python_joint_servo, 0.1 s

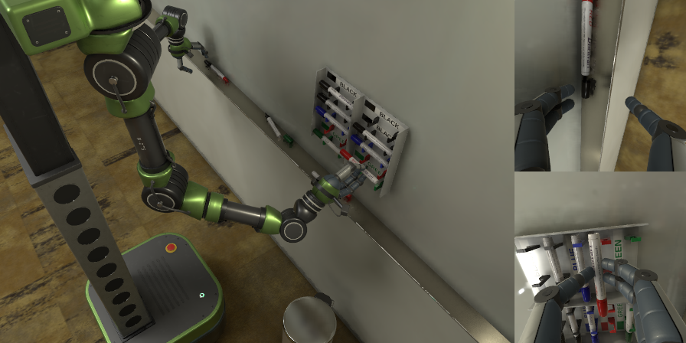R joints 41 -3 79 148 -66 43, 561 -444 219, 100 -2 0, 0 1 -100, 8, tips 0 -16 144, 12 10 146, -12 10 146. L joints 34 19 70 -4 -94 -34, 562 498 35, 55 0 -84, -84 0 -55, 73, tips 0 45 146, 12 -44 147, -12 -45 146. Torso joints 706. Base. Camera -117 -976 1153, 36 56 -75, 83 -56 -2
right.servo_j([0.708, -0.060, 1.377, 2.580, -1.144, 0.744])
right.gripper.move(0.008)
right.move_thumb(0.000, -0.016, 0.144)
right.move_index(0.012, 0.010, 0.146)
right.move_middle(-0.012, 0.010, 0.146)
left.servo_j([0.587, 0.334, 1.215, -0.065, -1.644, -0.587])
left.gripper.move(0.073)
left.move_thumb(0.000, 0.045, 0.146)
left.move_index(0.012, -0.044, 0.147)
left.move_middle(-0.012, -0.045, 0.146)
torso.move(0.706)
base.move(0.000, 0.000, 0.000)

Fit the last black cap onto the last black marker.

right.servo_j([0.659, 0.001, 1.309, 2.607, -1.129, 0.703])
right.gripper.move(0.000)
right.move_thumb(0.000, 0.000, 0.138)
right.move_index(0.012, -0.005, 0.140)
right.move_middle(-0.012, -0.006, 0.139)
left.move_thumb(0.000, 0.046, 0.146)
left.move_index(0.012, -0.045, 0.147)
left.move_middle(-0.012, -0.045, 0.147)
